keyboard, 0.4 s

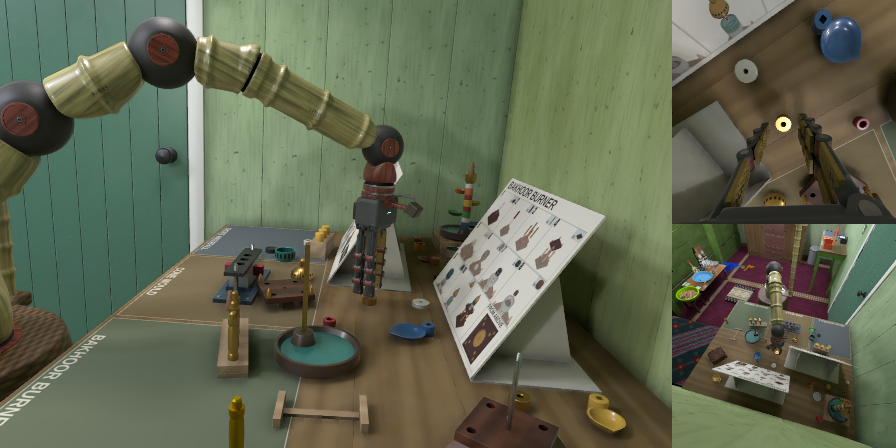R 91 326 907, -1 100 0, -53 -1 -85, 46. Base. Camera 374, 1 22 97, 100 -6 0

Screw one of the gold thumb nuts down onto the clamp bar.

> f24 w1 i1 x29
